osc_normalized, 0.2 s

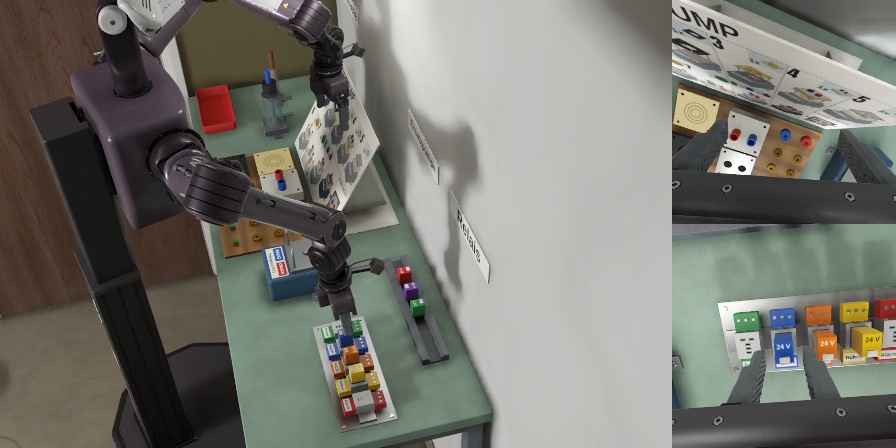R 273 -449 107, 8 -2 -100, -28 -96 0, 37. L 512 25 267, 0 0 -100, 0 -100 0, 110. Base. Camera -223 -1525 1451, 31 67 -67, 88 -48 -7

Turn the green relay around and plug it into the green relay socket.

[0.125, 0.011, 0.183, 0.000, 0.000, 0.000, 0.33, -0.004, 0.005, 0.001, 0.000, 0.000, 0.000, -1.00, 0.000, 0.000, 0.000]
